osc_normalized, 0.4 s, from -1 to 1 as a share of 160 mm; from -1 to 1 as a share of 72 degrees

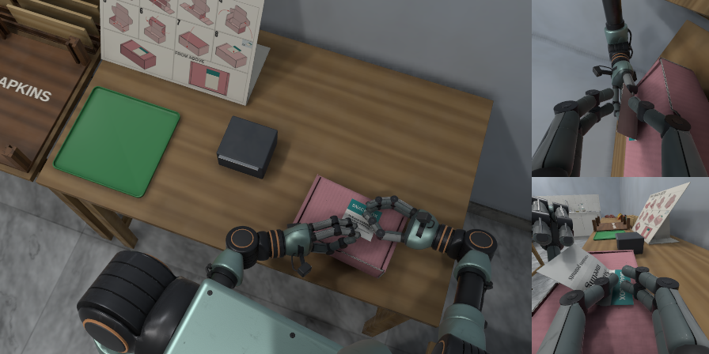R 494 -2 99, 0 98 -21, 100 1 1, 3, tips 0 -11 145, 12 10 147, -12 7 146. L 412 19 138, 57 -82 -8, -27 -9 -96, 19, tips 0 20 145, 12 -17 146, -12 -16 146. Base. Camera 55 45 1279, 32 16 -93, 45 -89 0

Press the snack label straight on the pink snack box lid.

[-0.002, -0.001, 0.001, 0.000, 0.000, 0.000, 0.88, 0.000, 0.000, 0.000, 0.000, 0.000, 0.000, 0.000, 0.016, 0.006, -0.253, 0.073, 0.006, 0.000, 0.000, 0.000, 0.67, 0.000, -0.020, 0.004, 0.000, 0.000, 0.000, 0.000, 0.000, 0.000, 0.000, 0.000, 0.000]
